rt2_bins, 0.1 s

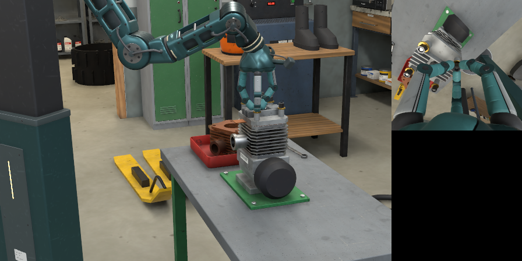R 297 -431 260, -1 0 -100, -87 49 1, 13, tips 0 -15 151, 12 7 151, -13 7 153. Base. Camera -1030 -1164 664, 78 55 -30, 57 -82 -3

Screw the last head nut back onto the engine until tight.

0 128 128 129 128 129 169 235 128 130 129 129 128 129 130 126 128 128 128 128
